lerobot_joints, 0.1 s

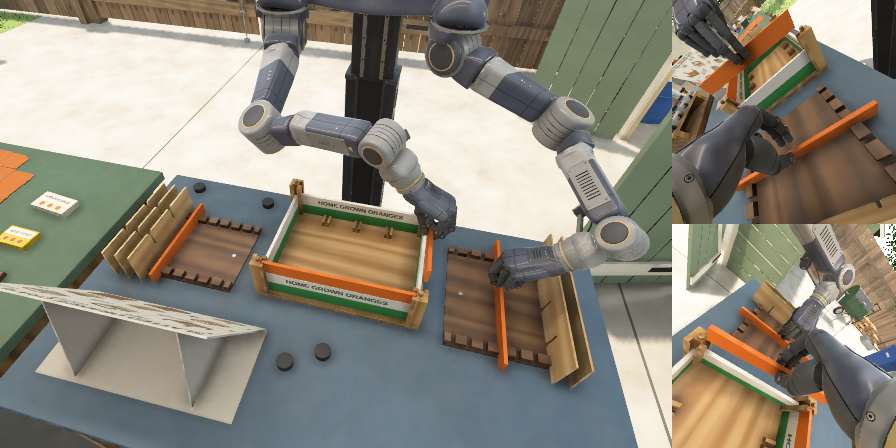R joints -13 71 -64 61 75 -65 -27, 459 233 167, 5 5 -100, 0 100 5, 3, tips 14 38 124, 24 56 125, 5 56 125, -10 43 56, -22 42 51. L joints 62 73 -86 44 113 -94 -109, 474 420 67, -1 -6 -100, 0 100 -6, 15, tips 15 -32 125, 24 -61 125, 6 -61 125, -10 -40 66, -21 -39 59. Torso joints 578. Base. Camera 1024 159 749, -67 -16 -73, -24 97 1
{"right_j1.pos": -12.5, "right_j2.pos": 71.4, "right_j3.pos": -63.5, "right_j4.pos": 61.4, "right_j5.pos": 74.7, "right_j6.pos": -64.8, "right_j7.pos": -26.5, "right_grip.pos": 3, "right_thumb_x.pos": 14.5, "right_thumb_y.pos": 38.3, "right_thumb_z.pos": 124.2, "right_index_x.pos": 23.6, "right_index_y.pos": 55.8, "right_index_z.pos": 125.3, "right_middle_x.pos": 5.2, "right_middle_y.pos": 56.4, "right_middle_z.pos": 124.8, "right_ring_x.pos": -10.2, "right_ring_y.pos": 42.9, "right_ring_z.pos": 56.2, "right_little_x.pos": -21.9, "right_little_y.pos": 41.8, "right_little_z.pos": 51.3, "left_j1.pos": 61.8, "left_j2.pos": 73.4, "left_j3.pos": -85.8, "left_j4.pos": 43.7, "left_j5.pos": 113.5, "left_j6.pos": -94.2, "left_j7.pos": -109.2, "left_grip.pos": 15, "left_thumb_x.pos": 15.0, "left_thumb_y.pos": -31.7, "left_thumb_z.pos": 124.7, "left_index_x.pos": 23.8, "left_index_y.pos": -61.0, "left_index_z.pos": 125.1, "left_middle_x.pos": 6.4, "left_middle_y.pos": -61.4, "left_middle_z.pos": 125.1, "left_ring_x.pos": -10.2, "left_ring_y.pos": -40.2, "left_ring_z.pos": 66.2, "left_little_x.pos": -21.2, "left_little_y.pos": -39.5, "left_little_z.pos": 59.4, "t1.pos": 578.4, "forward.pos": 0.0, "left.pos": 0.0, "turn_left.pos": 0.0}

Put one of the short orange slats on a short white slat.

{"right_j1.pos": -12.3, "right_j2.pos": 70.2, "right_j3.pos": -63.7, "right_j4.pos": 61.2, "right_j5.pos": 74.3, "right_j6.pos": -64.2, "right_j7.pos": -26.1, "right_grip.pos": 0, "right_thumb_x.pos": 16.8, "right_thumb_y.pos": 57.3, "right_thumb_z.pos": 117.2, "right_index_x.pos": 21.5, "right_index_y.pos": 46.2, "right_index_z.pos": 122.0, "right_middle_x.pos": 5.0, "right_middle_y.pos": 47.6, "right_middle_z.pos": 120.7, "right_ring_x.pos": -10.6, "right_ring_y.pos": 42.5, "right_ring_z.pos": 55.8, "right_little_x.pos": -21.5, "right_little_y.pos": 41.8, "right_little_z.pos": 51.3, "left_j1.pos": 61.8, "left_j2.pos": 73.4, "left_j3.pos": -85.8, "left_j4.pos": 43.8, "left_j5.pos": 113.5, "left_j6.pos": -94.2, "left_j7.pos": -109.1, "left_grip.pos": 15, "left_thumb_x.pos": 15.0, "left_thumb_y.pos": -31.9, "left_thumb_z.pos": 124.7, "left_index_x.pos": 23.8, "left_index_y.pos": -60.8, "left_index_z.pos": 125.1, "left_middle_x.pos": 6.4, "left_middle_y.pos": -61.4, "left_middle_z.pos": 125.1, "left_ring_x.pos": -10.2, "left_ring_y.pos": -40.1, "left_ring_z.pos": 66.2, "left_little_x.pos": -20.9, "left_little_y.pos": -39.5, "left_little_z.pos": 59.5, "t1.pos": 578.5, "forward.pos": 0.2, "left.pos": 0.0, "turn_left.pos": 0.0}
